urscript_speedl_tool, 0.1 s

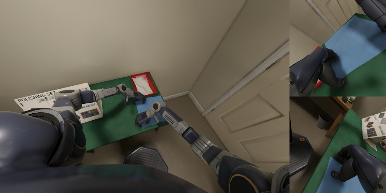R -11 743 240, 2 100 0, -96 2 -28, 40, tips 15 19 124, 21 74 125, 4 74 125, -13 75 121, -27 77 109. L -49 736 426, 3 100 0, -98 3 -19, 68, tips 15 -5 124, 21 -88 125, 4 -88 125, -13 -89 122, -27 -89 109. Base. Head 12 56. Camera 758, 0 83 56, 100 0 0

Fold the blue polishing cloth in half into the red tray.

speedl(in_tool([0.000, 0.000, 0.011, 0.00, 0.00, 0.00]), a=5) # right
rq_move(151) # right
set_thumb([-0.001, 0.020, 0.000]) # right
set_index([0.000, 0.000, 0.000]) # right
set_middle([0.000, -0.013, -0.002]) # right
set_ring([0.000, -0.031, 0.000]) # right
set_little([0.000, -0.042, 0.000]) # right
speedl(in_tool([0.000, 0.000, 0.000, 0.00, 0.00, 0.00]), a=5) # left
rq_move(73) # left
set_thumb([0.000, 0.000, 0.000]) # left
set_index([0.000, 0.000, 0.000]) # left
set_middle([0.000, 0.000, 0.000]) # left
set_ring([0.000, 0.000, 0.000]) # left
set_little([0.000, 0.000, 0.000]) # left
set_base([0.000, 0.000, 0.00])
set_head([0.00, 0.00])
